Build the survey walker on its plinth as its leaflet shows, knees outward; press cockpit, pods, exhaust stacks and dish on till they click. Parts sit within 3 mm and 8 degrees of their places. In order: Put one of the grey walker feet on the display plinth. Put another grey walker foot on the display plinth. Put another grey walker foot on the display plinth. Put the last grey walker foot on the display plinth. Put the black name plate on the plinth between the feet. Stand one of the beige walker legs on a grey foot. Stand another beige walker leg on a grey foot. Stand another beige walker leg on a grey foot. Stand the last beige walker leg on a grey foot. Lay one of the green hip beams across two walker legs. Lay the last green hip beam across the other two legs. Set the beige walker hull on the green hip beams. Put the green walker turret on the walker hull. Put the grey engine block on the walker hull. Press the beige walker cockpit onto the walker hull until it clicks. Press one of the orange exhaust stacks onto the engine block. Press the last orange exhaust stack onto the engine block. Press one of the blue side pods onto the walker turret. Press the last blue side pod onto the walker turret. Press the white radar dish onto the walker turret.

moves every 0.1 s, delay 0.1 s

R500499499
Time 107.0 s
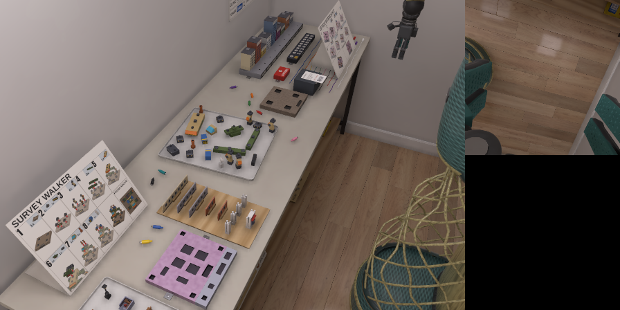C541 R699736705500600500545500589112e699566660

B504500501
B514500505
B526500510
B538501515
B548501520
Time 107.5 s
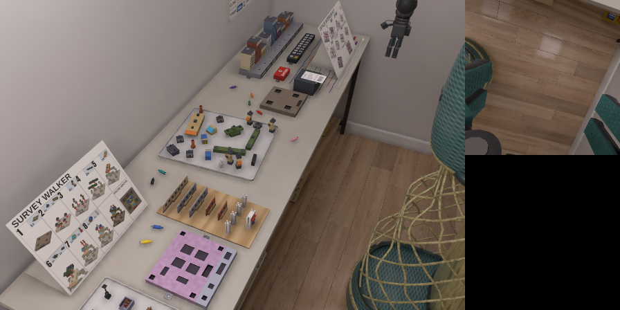C541 R688735708499600500543500590112e692566663

B555501521
R499500499 B559501522
B559501523
B557501522
B552501520
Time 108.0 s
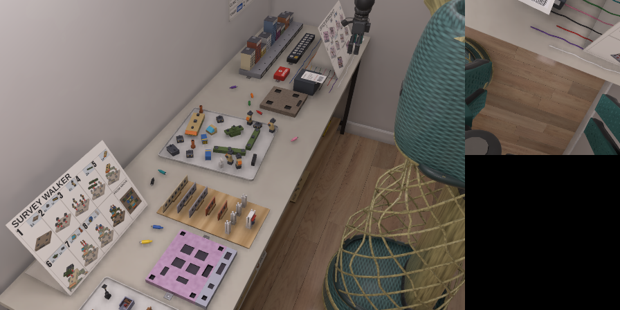C541 R643736718500600500535500594112e653566672

B543501517
R502498499 B532501513
B520500507
hold
hold
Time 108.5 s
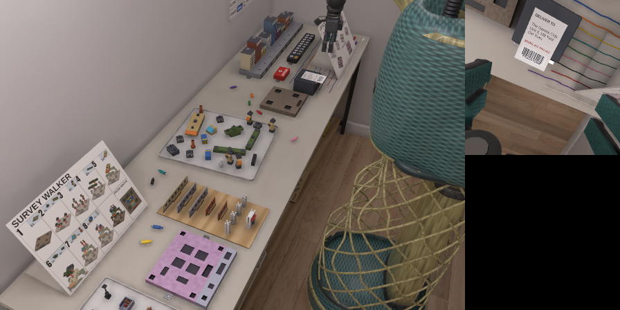C541 R617736722500600500531500595112e625566677

hold
hold
hold
hold
hold
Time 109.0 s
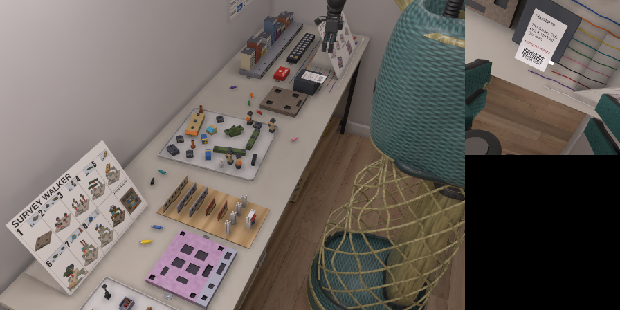C541 R617736722500600500531500595112e625566677

hold
hold
hold
R491501494500499500497
R480502488500497500500
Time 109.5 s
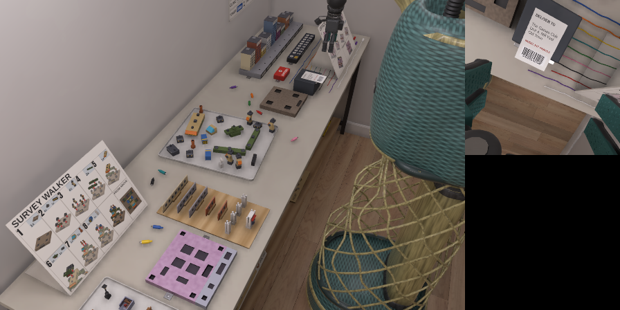C541 R617736721500600500531500595112e625566677

R467507481500496500493
R457513476500495500488
R452516474500494500500
R451517473500493500493
R450517472500493501500
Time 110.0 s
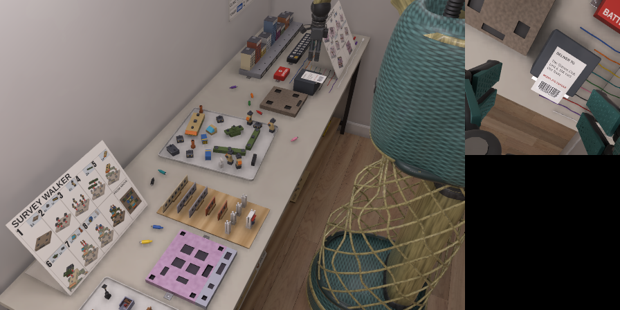C541 R596742710500600500522500598094e611570673

R450516472500493501494
R450516472500493501500
R450517472500494501493
R450517472500494501500
R450517472500493501494e462518475
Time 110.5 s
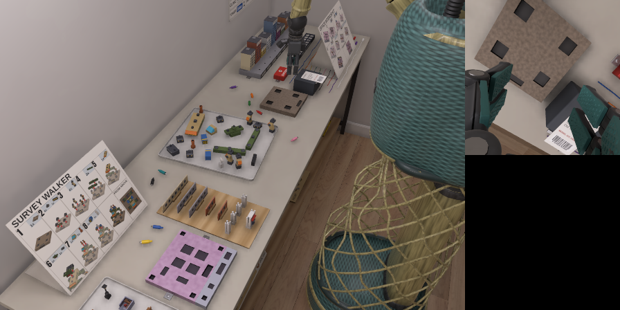C541 R569752695500600500509500600078e590579664

R450516472500493501500e463519473
R449516472500494500493e467520474
R450517473500494500500e470521475
R450517473500493501493e471521474
R450517473500493501500
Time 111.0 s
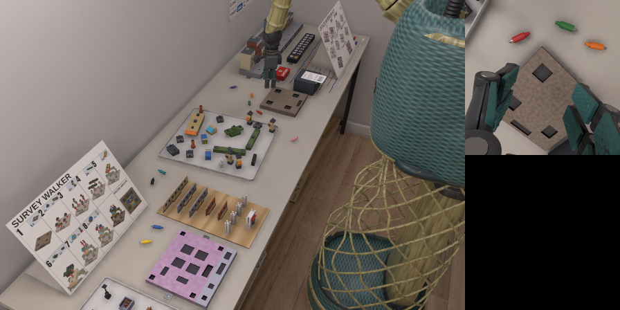C541 R541761680501600500497500600062e570590649

R450517472500493501494
R450517472500494501500
R450516473500494501494
R450516473500493501500
R451517472500493501494
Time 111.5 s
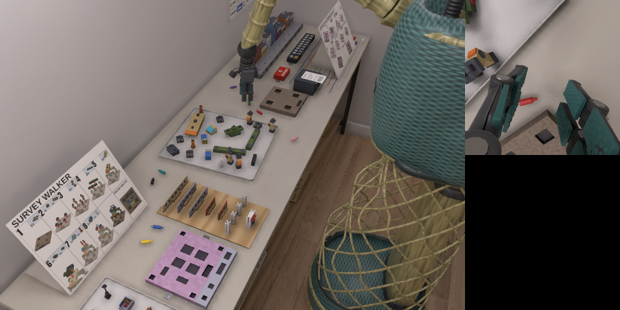C541 R511772664500600500483500598047e552606630

R452517473501494501500
R454516475501494501496e483529472
R461513479500495501500e486527479
R469511483500496501500
R480509490500497501500
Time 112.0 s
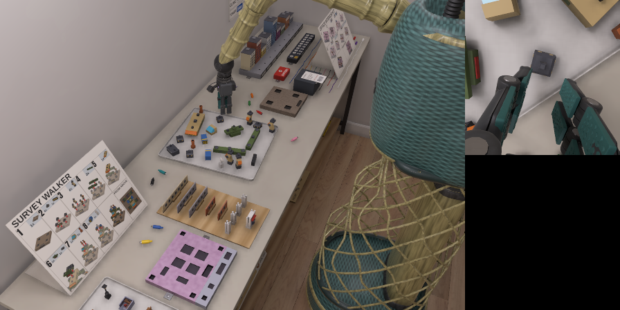C541 R490779652500600500473500596037e545619618

R490507495
R495503498
hold
R501500500
hold
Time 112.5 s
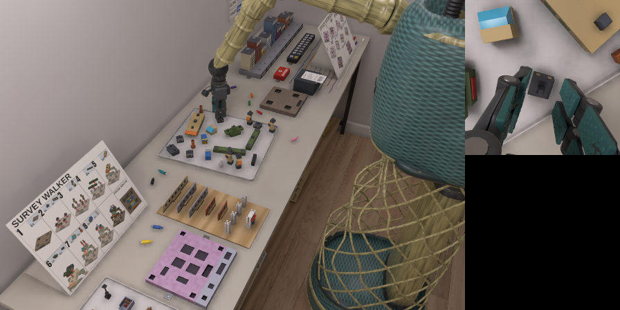C541 R485782649500600500472500596037e542624616

hold
hold
R501507499
R502515499
R502517499
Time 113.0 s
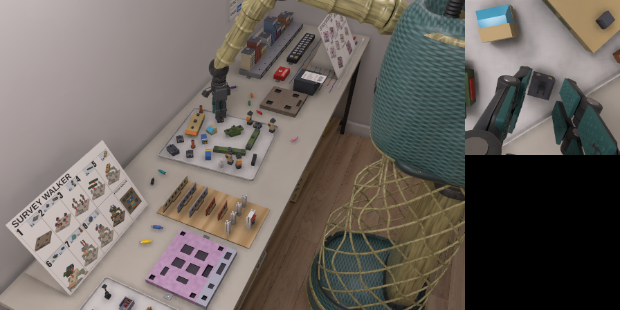C541 R486784649499600500472499596037e542625616

R500513500500499500463
R500507500
R500502499500500500500
hold
R501500500
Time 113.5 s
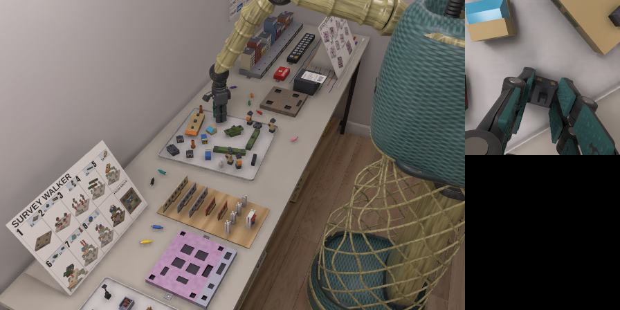C541 R486789649500600500471500596029e541629617

R505492503500502500500
R512482509500504500500
R526479521500507500500
R540484532500511500500
R547491538499514500500
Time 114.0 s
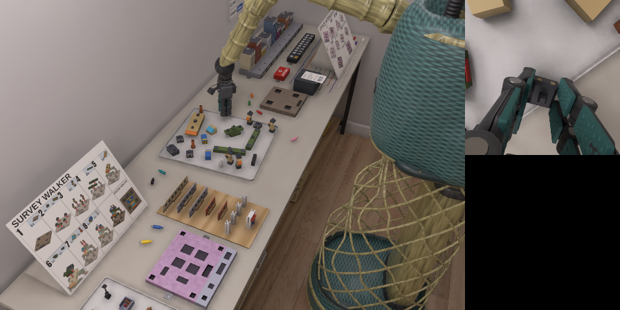C541 R494782656499600501479499598029e544622620

R548496540499515500500e514485532
R548497540500514499500e515488533
R549497539501514499500e517489535
R549497540500514500500e519489536
R550498540500514500500e520491537
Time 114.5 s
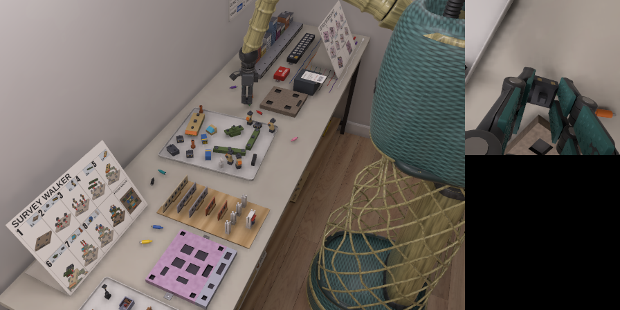C541 R521780677499600500506500600029e553613640

R549498539500515499500e522492538
R548497539500515499500e524493537
R549497539500514500500e526494537
R548498538500513500500e526496535
R540503532500512500500e522501531
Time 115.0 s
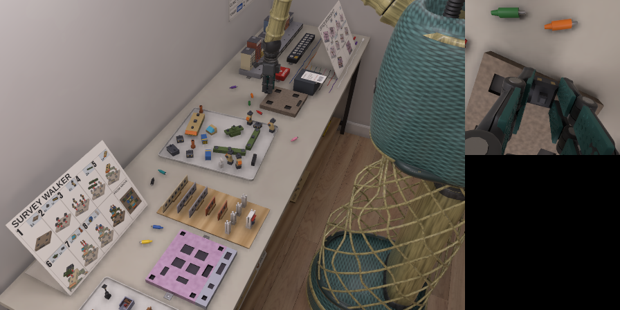C541 R550779701499600500535500594029e570608665

R530508525501509499500e516505524
R518510514501505499500e508509515
R507509505
R501505500
hold
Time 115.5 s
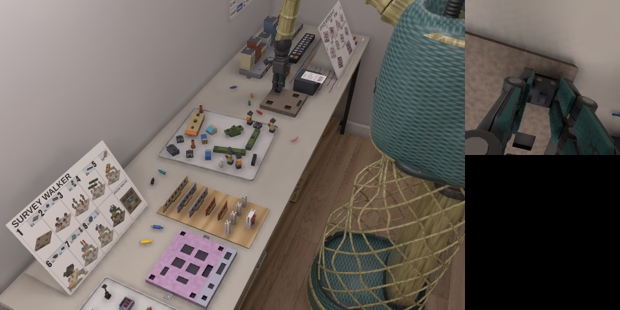C541 R559783708500600500543500590029e575611673

hold
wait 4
R500499499
hold
hold
R499500500500501500500
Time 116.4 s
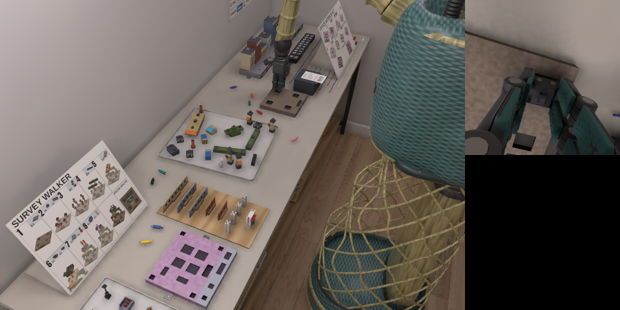C541 R559783708500600501543500590029e574611673

R499501500
R500504499
R500506499
R500507499
R500507499
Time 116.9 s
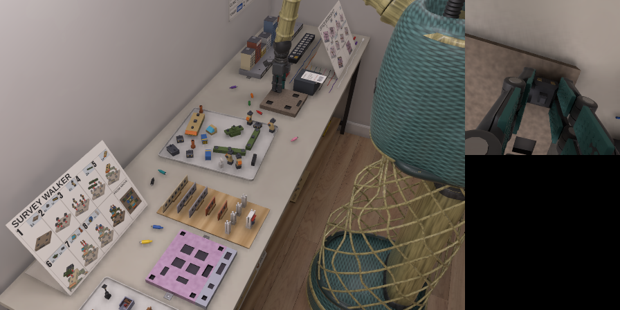C541 R559786708500600501544500590029e574614673

hold
hold
R500501499
R500500499499500500511
hold
R500500500
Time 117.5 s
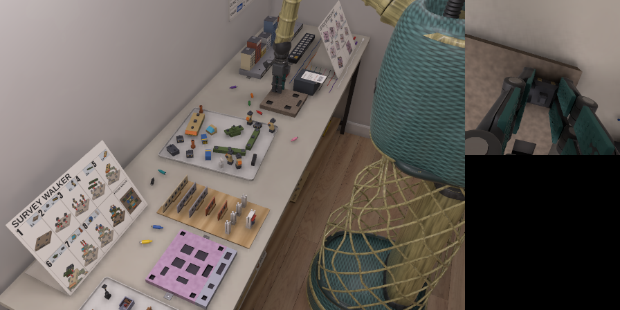C541 R559786708500600500544500590034e574614674

hold
R500497499
R498488498
R495477494
R485471481500498500500
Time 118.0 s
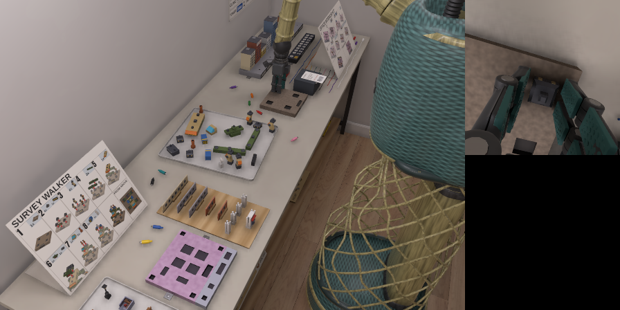C541 R558784708500600500544500590040e574612673

R473470468501495500500
R465477458501494500500
R461486454500494500500
R461494453499494500500e474497454
R461497454499494500500e474500453
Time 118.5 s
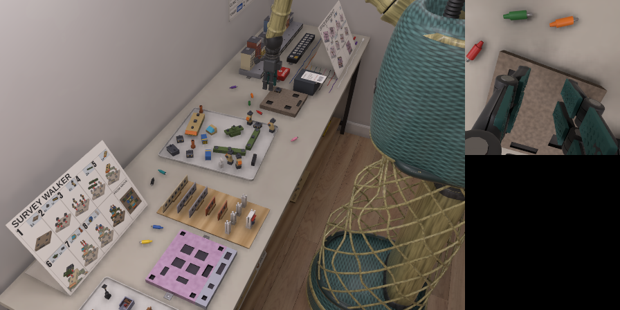C541 R544772690499600501537500593040e566601655

R460497453500494500500e477502454
R460497453500494500500e480503455
R460497453500494500500e483503455
R460497453500493500500
R460497453500493500500
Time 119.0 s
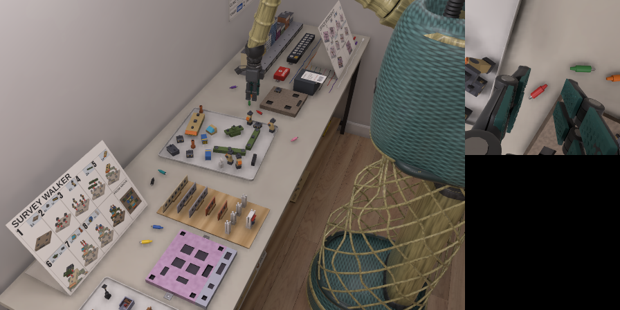C541 R522770665500600500526500597040e554602629

R460497453500494500500
R461497453500494500500
R461497453500494501500e491508457
R460497454500494501500
R460498454499493500500e495509473
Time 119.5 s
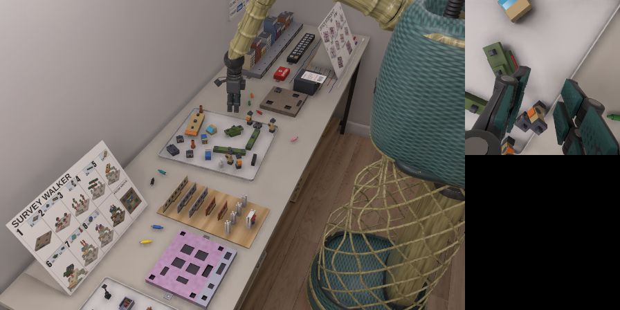C541 R500769640500600501514499599040e547606604

R461498453499493500500e497507489
R461497454500494501500e497506498
R460497454500494501500e497508501
R460498453500494500500e495514500
R461500453500494500500e494518501
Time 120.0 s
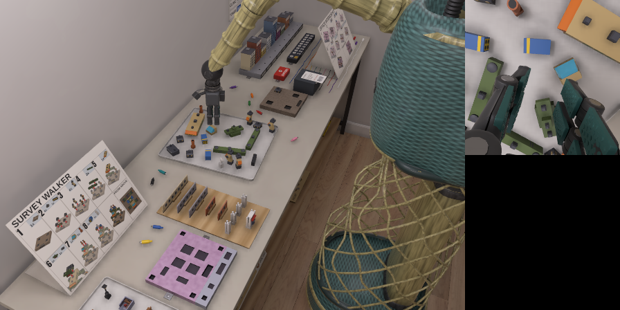C541 R478767614500600501502499600040e544611595

R461503454499494501500e492523501
R463512456499494501500e490533500
R466521460500494501500e489541499
R478528474
R490530488e493533503
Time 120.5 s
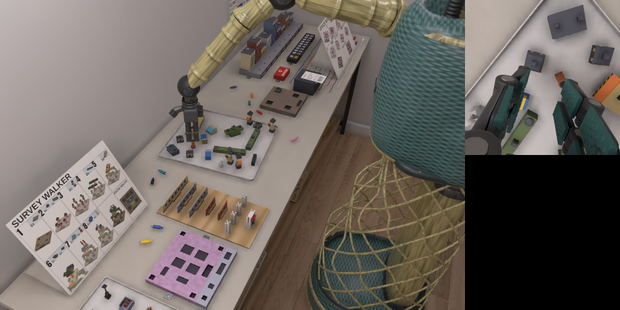C541 R457772590500600501490499600040e540627594

R498523496499499501500e496522507
R501514500e499511508
R501506500e499505506
hold
hold
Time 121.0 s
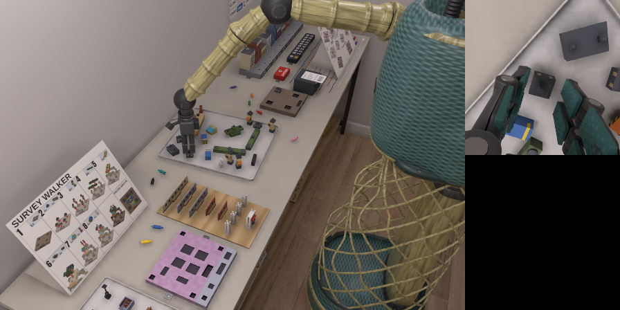C541 R454782587500600500489500599040e538638596

hold
hold
hold
R500500501
R501500501
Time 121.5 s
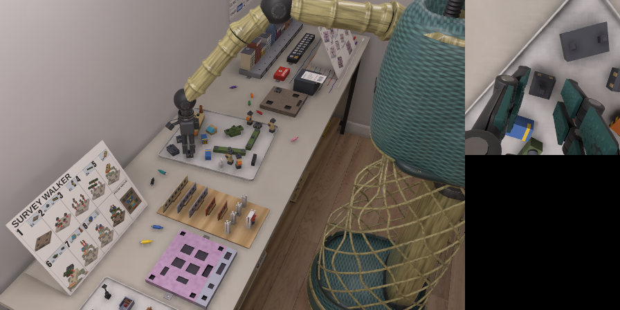C541 R454782587499600500489500599040e538638597

hold
hold
hold
R501507500
R501515499
R501517499
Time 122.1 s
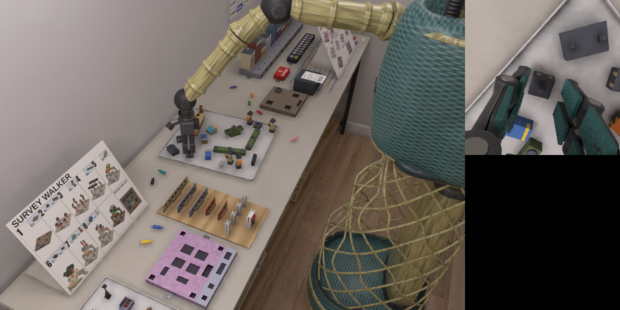C541 R455783587499600500489500599040e537638597

R500512500500500500460
R500507500
hold
hold
R501498500
